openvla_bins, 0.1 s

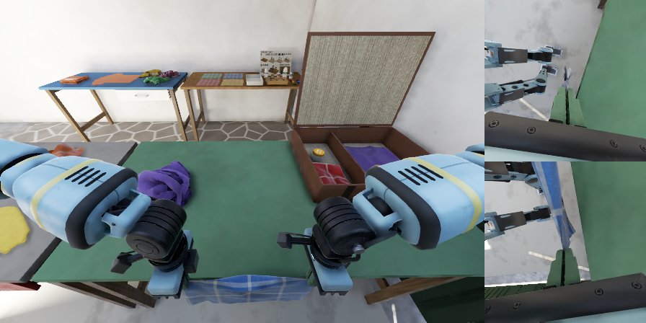R 168 282 387, 0 84 55, -1 -55 84, 2. L -139 285 384, 0 84 54, -2 -54 84, 2. Base. Head 0 41. Camera 1377, 0 -75 -66

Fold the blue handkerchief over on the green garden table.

129 128 139 127 128 128 5 129 128 139 127 128 128 2 128 128 128 128 128
